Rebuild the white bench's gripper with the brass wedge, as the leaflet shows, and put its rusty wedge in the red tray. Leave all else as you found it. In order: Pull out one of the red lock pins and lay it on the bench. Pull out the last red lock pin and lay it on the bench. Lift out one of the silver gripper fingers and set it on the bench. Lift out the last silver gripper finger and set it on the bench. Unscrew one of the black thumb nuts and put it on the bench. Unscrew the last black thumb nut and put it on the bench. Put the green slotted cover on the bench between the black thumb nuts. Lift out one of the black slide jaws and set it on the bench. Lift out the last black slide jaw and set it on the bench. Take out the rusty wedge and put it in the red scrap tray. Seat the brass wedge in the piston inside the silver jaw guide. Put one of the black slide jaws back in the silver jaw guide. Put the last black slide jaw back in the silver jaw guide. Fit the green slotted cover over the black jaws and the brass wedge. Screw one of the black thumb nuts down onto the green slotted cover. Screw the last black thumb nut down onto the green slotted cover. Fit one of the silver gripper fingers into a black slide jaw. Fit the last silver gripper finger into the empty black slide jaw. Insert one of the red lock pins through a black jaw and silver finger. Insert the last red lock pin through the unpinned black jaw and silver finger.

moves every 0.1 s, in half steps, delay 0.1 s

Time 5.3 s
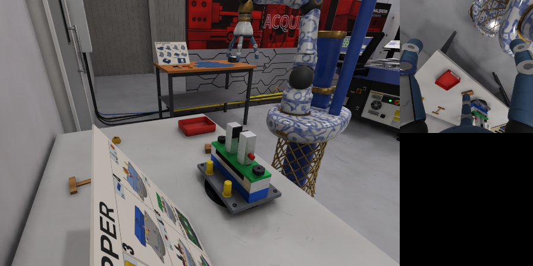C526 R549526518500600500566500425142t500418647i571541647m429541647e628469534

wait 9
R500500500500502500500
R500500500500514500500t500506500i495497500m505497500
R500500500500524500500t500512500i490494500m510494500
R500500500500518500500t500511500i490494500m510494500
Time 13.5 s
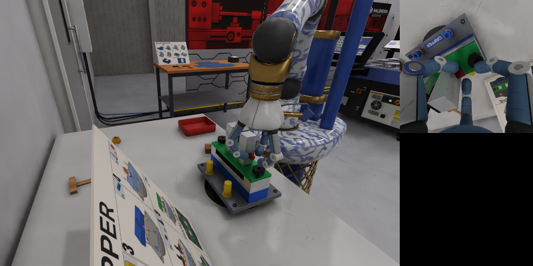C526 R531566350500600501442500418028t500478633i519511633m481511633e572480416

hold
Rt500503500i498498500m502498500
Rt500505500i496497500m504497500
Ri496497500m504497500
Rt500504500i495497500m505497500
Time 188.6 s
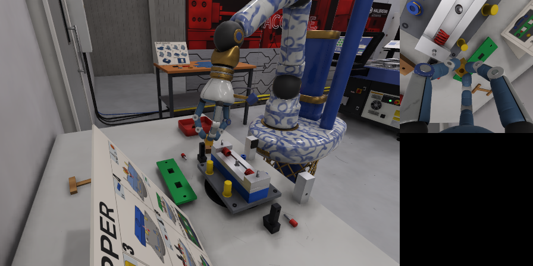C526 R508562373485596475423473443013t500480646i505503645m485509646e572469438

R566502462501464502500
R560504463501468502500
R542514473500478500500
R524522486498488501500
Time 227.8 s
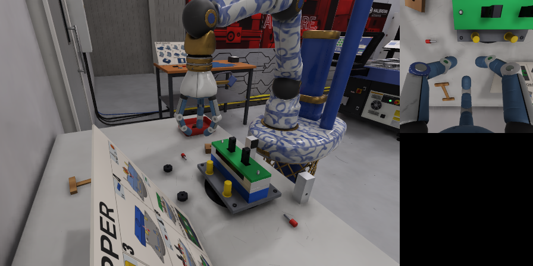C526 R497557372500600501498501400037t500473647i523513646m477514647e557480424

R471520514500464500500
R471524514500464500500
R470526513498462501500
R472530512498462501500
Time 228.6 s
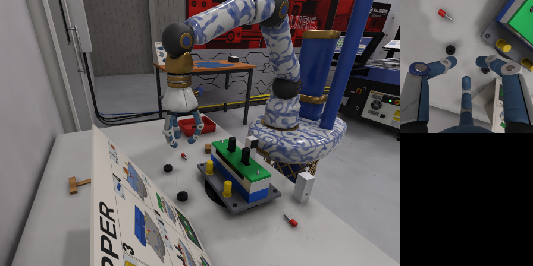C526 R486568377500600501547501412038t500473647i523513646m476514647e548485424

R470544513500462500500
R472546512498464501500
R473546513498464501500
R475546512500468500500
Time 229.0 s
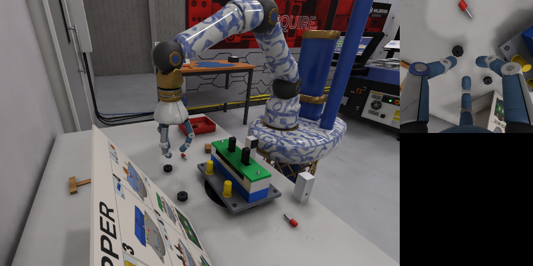C526 R479577380500600500569500428038t500473647i523513646m476514647e542489424

R482542508500478500500
R490538503500488500500
R498522504499494503500
R498508501499498503500
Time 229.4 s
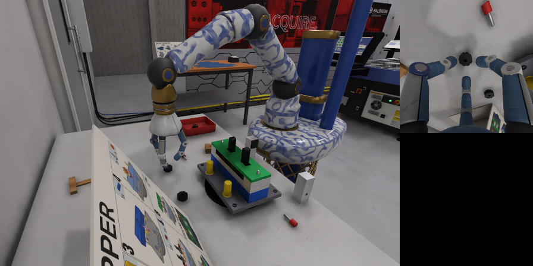C526 R476587381501600500581500441038t500473647i523513646m476514647e537494424

hold
R500498500
hold
hold
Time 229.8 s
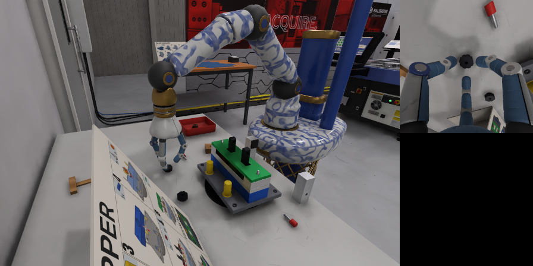C526 R475588381500600500582500442038t500473647i523513646m476514647e537493424

hold
R500498500
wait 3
R500502500
R500508500
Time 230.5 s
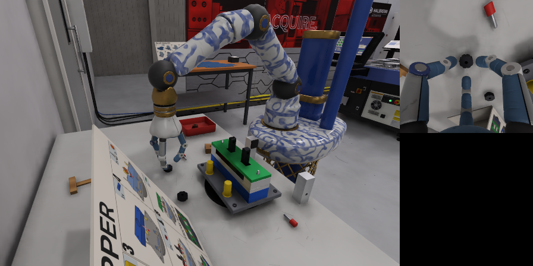C526 R475587381499600500581501442038t500473647i523513646m476514647e537493424

R500516500
R500522500
R500522500
R500520500
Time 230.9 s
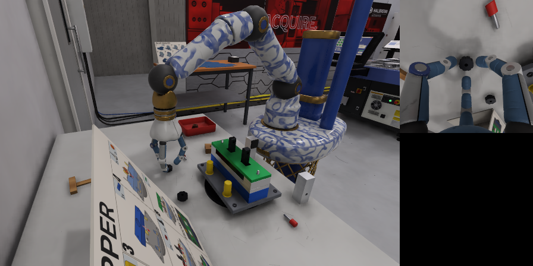C526 R475591381499600500581500442038t500473647i523513646m476514647e536495424

Re500506493
hold
hold
Rt500503500i498499500m503498500
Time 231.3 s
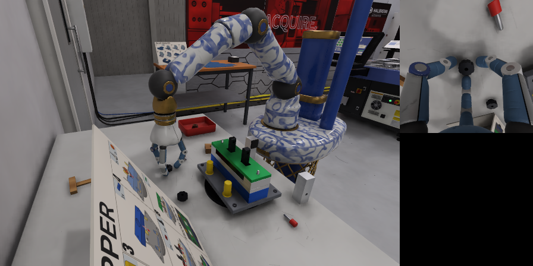C526 R475593381500600500581500442038t500473647i523513646m476514647e536496423

Rt500505500i496498500m505497500
Rt500505500
R501500502t500505500i496498500m505497500
Rt500505500i496498500m505497500
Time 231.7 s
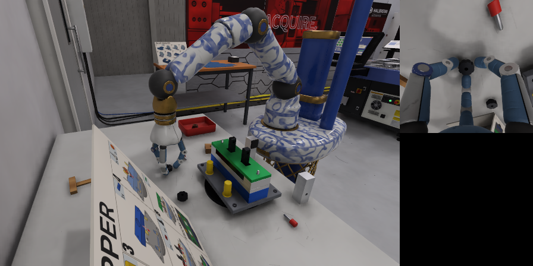C526 R475593381499600500581500442030t500478647i520512646m480511647e536496423

Rt500505500i496498500m505497500
Rt500501500i496498500m500500499
Rt500503498i497498498m505497497
Rt500506497i493496496m509495495
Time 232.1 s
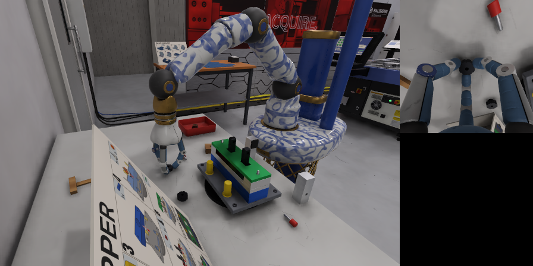C526 R475593382499600500581500442024t500481647i517510647m482510647e536495423

Rt500505498i496498498m507496498
Rm506497498
Rm505497498
hold
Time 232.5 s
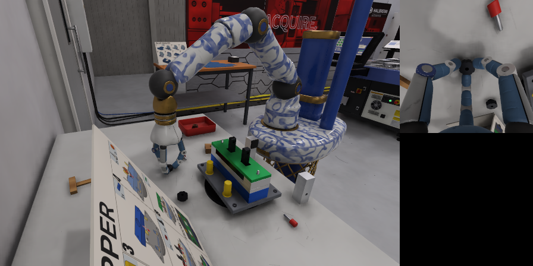C526 R475593382499600500581500442023t500481647i518510646m483510647e536495423

hold
R500488500
R502474499
R509458499
R518444499
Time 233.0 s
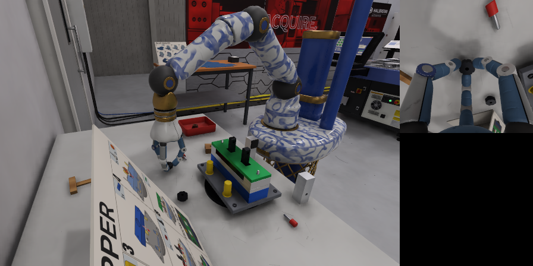C526 R476590381499600500581501442023t500481647i518510647m483510647e537494423

R531428501500498500500
R542420501502496499500
R551416501i495497497
R554418501501496497500i494496497m506496497
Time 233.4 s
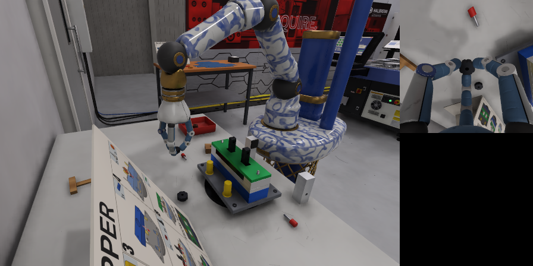C526 R483575382499600500582501443023t500481647i518510647m483510647e543487427

R561426502499496498500t500505498i493496497m507496497
R570438501499496498500
R583462500502494499500
R592486500502494499500
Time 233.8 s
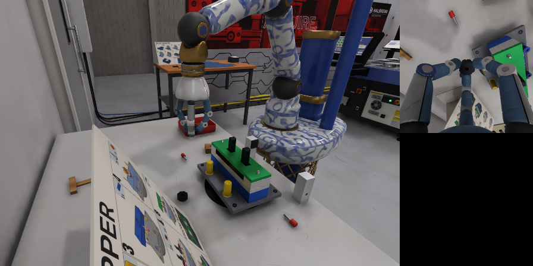C526 R496560382499600499584500446022t500481647i517510646m484510647e554477433

R591500501502494499500
R582506501501494497500
R556514500
R528522500
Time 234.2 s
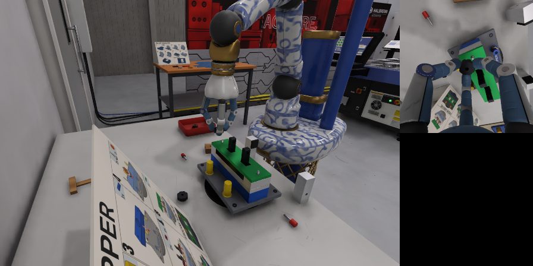C526 R514561382499600500586501449022t500481647i518510646m484510647e565471439

R509516499i494497497m506496497
Rt500504498i495498498m505497498
hold
hold
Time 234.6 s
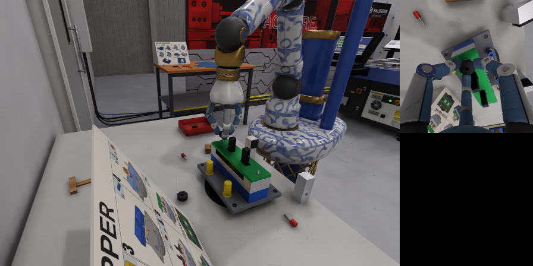C526 R517563382500600500586500450023t500481646i518510646m483510647e566471439

R498500501
hold
R498500501
hold
hold
R500500500
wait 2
R497502499498500501500
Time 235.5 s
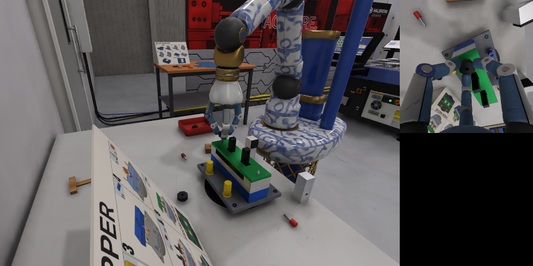C526 R516564382500600500586500450023t500481646i517510646m483510647e566471439

R497504499
R498508501499500503500
R500512500
R500512500
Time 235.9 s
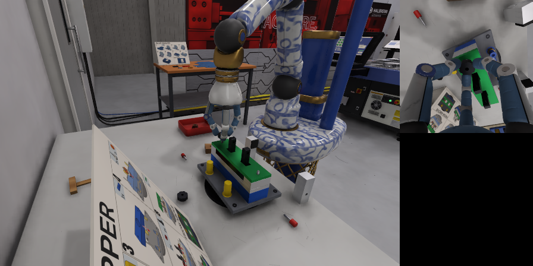C526 R516565382499600500586500450023t500481646i517510646m483510647e566471439

R500512500
hold
R500502500
Ri494497498
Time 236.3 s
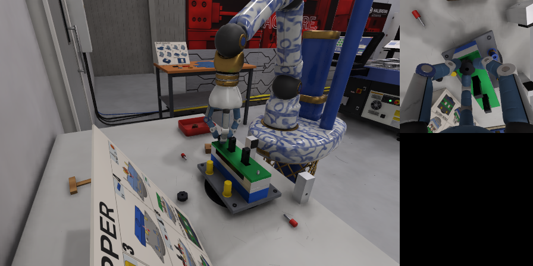C526 R516567382499600499586501450022t500482646i518510646m484509647e566471438

Ri494496497m506497497
R500502500500508500500t500505498i493496497m507496497
R500502500499546498500
R500502500499586498500
R500502500499608498500
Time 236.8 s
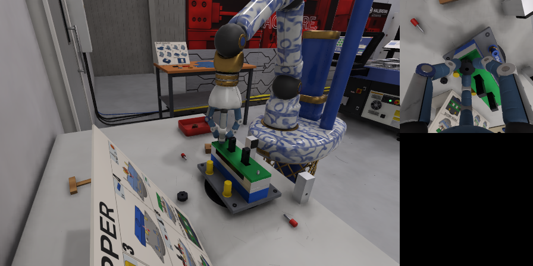C526 R516567382499600499566500425022t500482646i518509646m484509647e566471438

R500502500500614500500
R500502500498614501500
R500502500498606501500t500504499i494498498m504497498e514500488
R500502500499568498500t500501499i498499499m501499499
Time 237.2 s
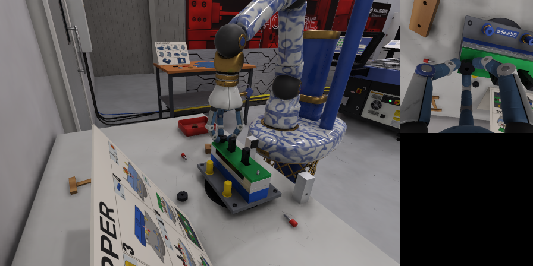C526 R516567383499600499501499400022t500481646i518509646m484509646e567471437

R499502498499528498500t500499500i500501500m499500500
R499502498500506500500t500499500i501501500m499501500
Rt500499500i502501500m498501500
Rt500498500i502501500m498502500
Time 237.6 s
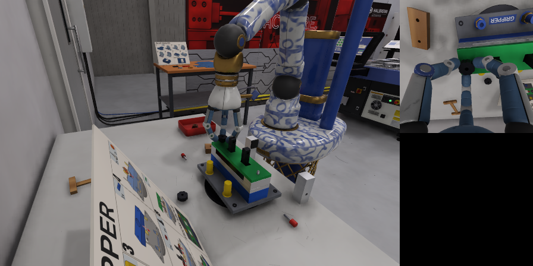C526 R516567382499600499481499402026t500479647i519510646m483510647e569471435

Rt500498500i502501500m498502500
Ri500501500
Ri499500500m498501500
R499498503491494496500t500499500
R500498504484486493500i500501500
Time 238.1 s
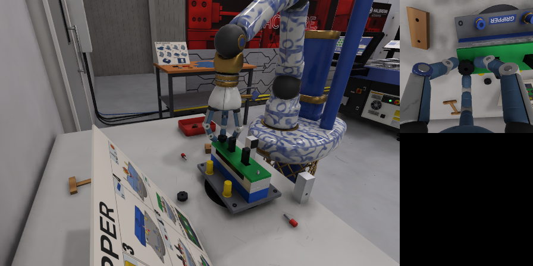C526 R516567382499600499481499402030t500477647i521511646m481512647e569471435

R499498505481484490500
R499498503482478492500
R499498503486444499500
R501498502489410509500
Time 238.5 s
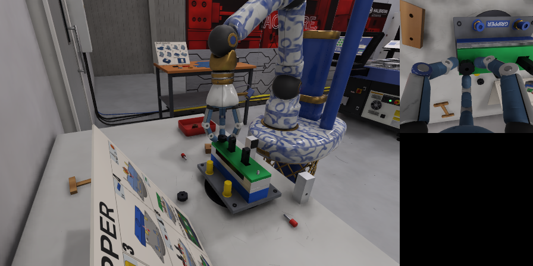C526 R516567382505599487492488401031t500476647i520512646m480512647e567470439

R500500500492392514500
R500500500494390517500
R500500500494388517500
R500500500491388517500t500503500i499499500m502499500
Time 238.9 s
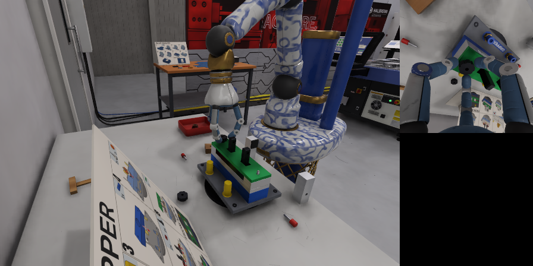C526 R516567383507599485568485428031t500476647i520512646m480512647e565470442

R500500500493390516500t500505500i497498500m504497500
R500500500493398516500t500505500
R500500500496434509500t500505500i496498500m504497500
R501500502498474504500t500503500i501500500m500501500
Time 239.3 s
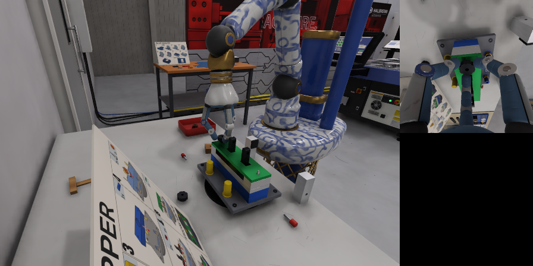C526 R516567383507599485599492489025t500480647i519511646m482510647e564470443

Rt500503498i497497498m506498497
Rt500505497i494495497m510497496
R500500500502508499500
R500498500503546494500i494497498
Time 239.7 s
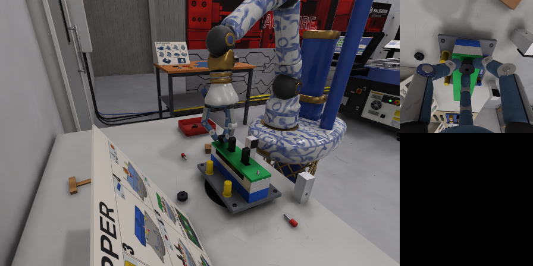C526 R516567383507599485600493500023t500482646i518510646m482509647e564470443

R501498502506588487500
R501500502507608484500m507497497
R501500502506612483500i493498497m507496497
R501498502506612483500
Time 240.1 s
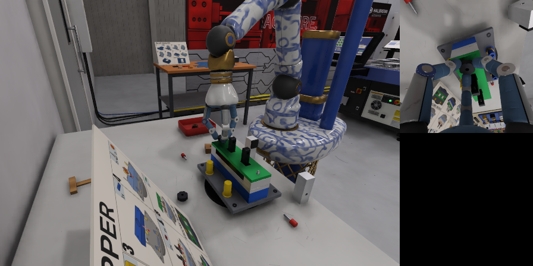C526 R516567383506599485580486442023t500482646i519509646m484510647e565470442

R502498499508612482500
R502498499508612482500
R502500499509614483500e511500487
R502500499507612484500
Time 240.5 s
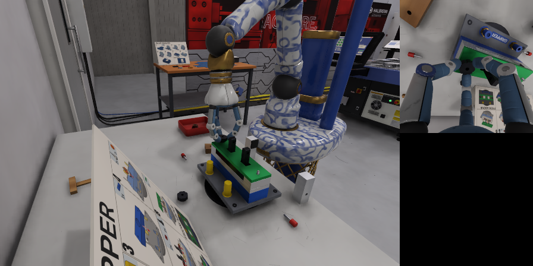C526 R516567383507599485520484403023t500482646i518510646m484509646e566470441

R502500499506612483500i492498497m505496497
R500498500506612483500
R500498500508612482500
R502500499507612484500
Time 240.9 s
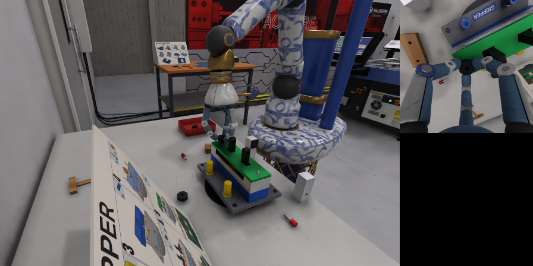C526 R516567383507599485441492419022t500481646i518510646m484509646e568470439

R499500498507614484500
R499500498506614483500
R499500498506612483500
R499500498507612484500m505498499
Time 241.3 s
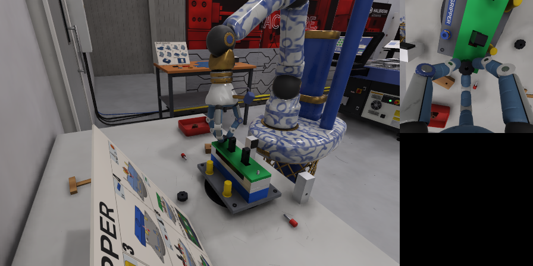C526 R516567383507599485401505488022t500481647i517510646m484508645e569470437

R499500498507612484500
R499500498506612483500
R498500501506612483500e512504484
R498500501507614484500i495498498m506497498
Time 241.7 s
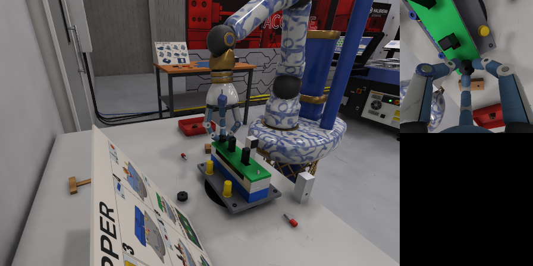C526 R516567383507599485425515564023t500481647i517510646m483509646e571471435

R500500500507614484500
R498500501507612484500
R498500501508612482500
R498500501506612483500
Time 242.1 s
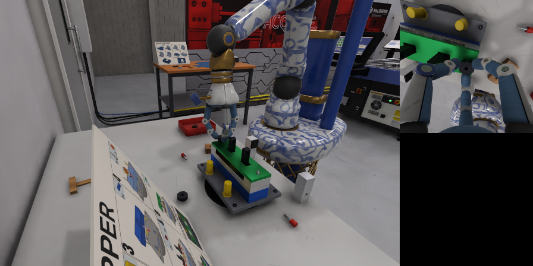C526 R516567383506599485509514599023t500481647i516510645m482509647e574471432

R498500501507606484500t500505498i497498499m505497498
R500500500504566491500t500501500i499499500m502499499
R500502500501514497500t500499500i501500500m500500499
R498502501497456506500t500498500i501500500m499501500
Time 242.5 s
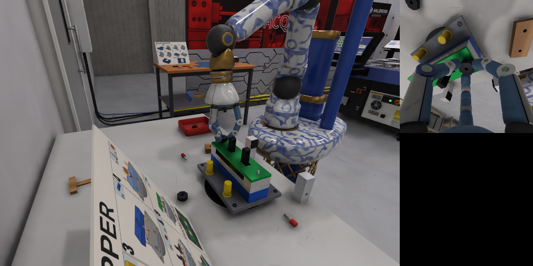C526 R516567383506599485563508577024t500481647i517510645m482509647e575472430

R498502501495412512500t500498500i502501500m499501500
R500500500493392516500t500497500i502501500m499502500
R500500500493388516500i502501500
R500500500494388517500t500498500m498501500
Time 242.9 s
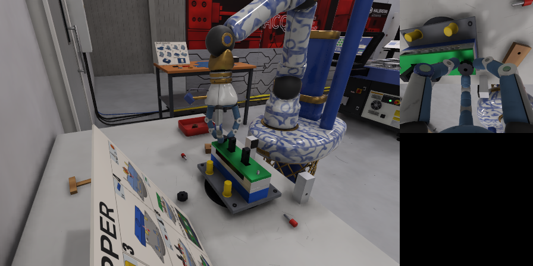C526 R516567383507599485506515599028t500477647i518511645m480511647e573471432

R500498500492388518500i501500501m499501500
R501498502491388517500i501500501
R501500502493388516500
R500500500493388516500
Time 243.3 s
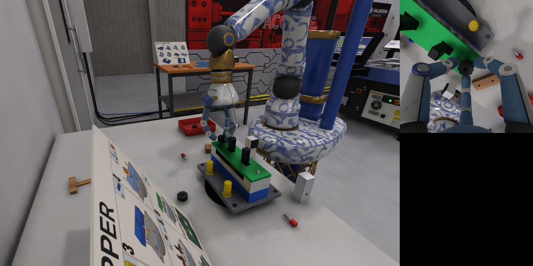C526 R516567383506599485438516577031t500476647i520512646m479512647e572471435

R499500498493388516500
R500500500493388516500
R500500500493388516500
R500498500493388516500
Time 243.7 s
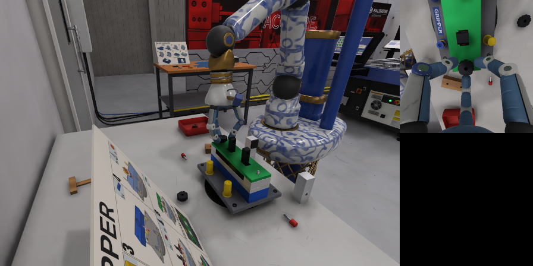C526 R516567383507599485400508506032t500476647i520512646m479512647e569470437

R498498501491388517500e498500504
R500500500491388517500
R502500499494388517500
R500500500494390517500
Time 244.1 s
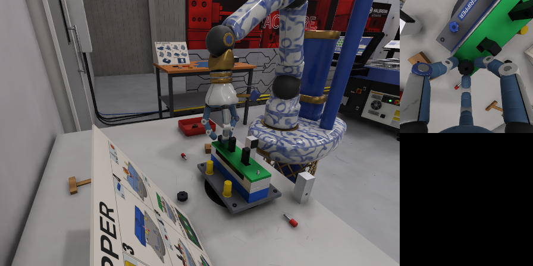C526 R516567383507599485428494431032t500476647i520512646m479512647e569470438

R500500500493388516500i501501500
R500500500493388516500
R500500500493388516500
R500500500493388516500
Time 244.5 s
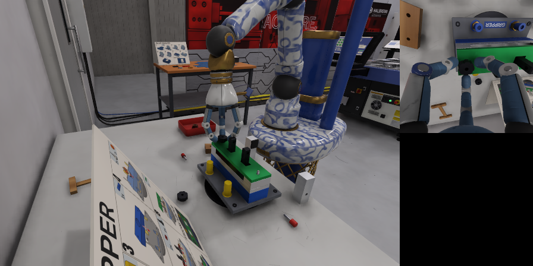C526 R516567383507599485501485401032t500476647i521512646m479512647e567470440

R500500500491388517500
R500500500491388517500
R501500502492388518500t500504500i498499500m504498500
R500500500494390517500t500506499i496497500m506497499
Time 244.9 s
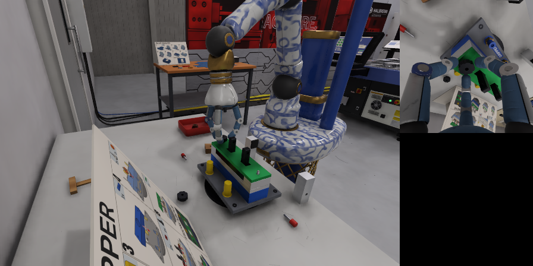C526 R516567383507599485575485435032t500476647i521512646m479512647e565470442

R500498500493396516500
R500500500496434509500t500505500i496497500m505497500
R501500502498474504500t500502499i498499499m503499499
Rt500504498i495497497m508497496
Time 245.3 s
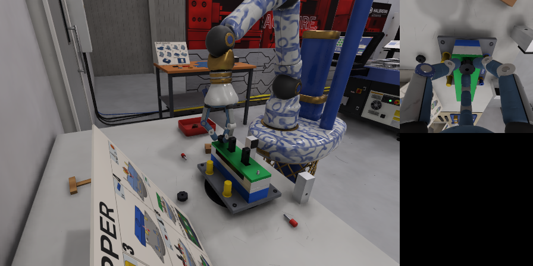C526 R516567383507599485600493498024t500481647i518510647m482509647e564470443

Rt500505497i494497497m509497496
R500500500502508499500t500504498i497498498m507499497
R500498500503546494500m506499498
R500498500506588487500
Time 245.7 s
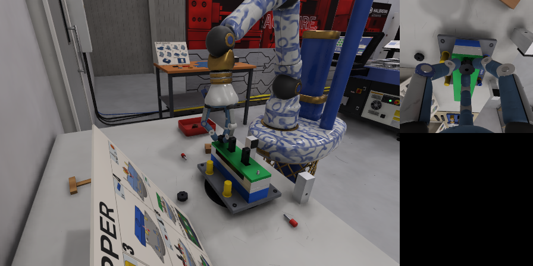C526 R516567383507599485600493498023t500481646i517510646m483509647e564470443

R501500502507610484500i495499499m505497498
R501500502507612484500i494499498m505496497
R501498502506612483500t500504499i493499498m506495497
R500498500508612482500t500505498m506494496
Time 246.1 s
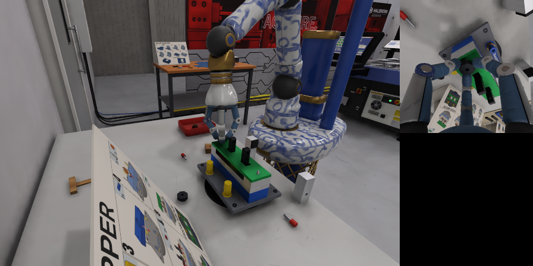C526 R516567383506599485573485433023t500481646i518509646m484510647e565470442

R500500500508612482500
R502500499507614484500i493498497e511500487
R500498500507614484500
R499498498506612483500
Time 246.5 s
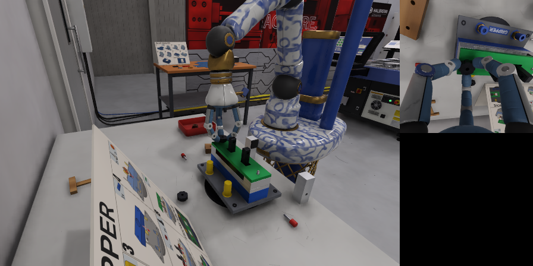C526 R516567383506599485498485401023t500481646i518510647m484510646e567470440

R499500498506612483500
R500500500506612483500i493499497m505496498
R500500500509612483500
R500500500508614482500
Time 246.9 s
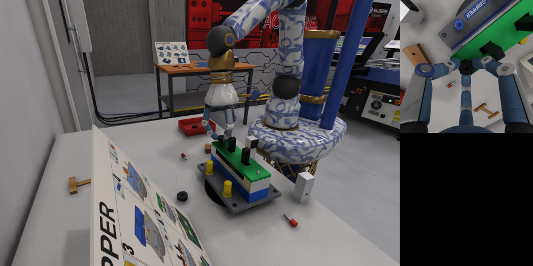C526 R516567383507599485426495433023t500480646i518509646m484509645e568470438

R499500498507614484500
R500500500507612484500
R500500500507612484500m504496499
R500500500506614483500
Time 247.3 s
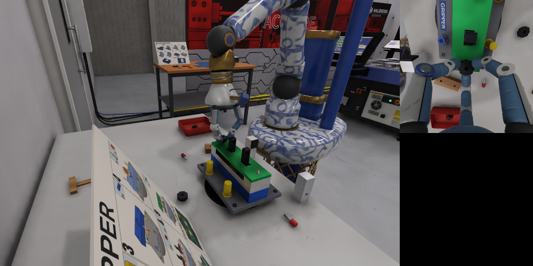C526 R516567383507599486402509520023t500480647i518509646m484509646e570470436

R498500501506612483500
R498500501506612483500
R500500500507612484500e513504483
R500500500507612484500
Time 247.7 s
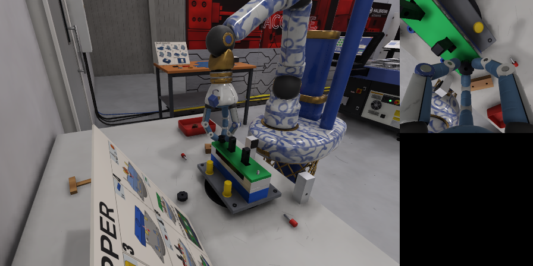C526 R516567383507599485441516579023t500480646i517509645m483509646e571471435

R500500500507612484500i496500499m506495497
R500500500507614484500
R500500500509612483500
R500500500507606484500t500504498i497500499m505495497
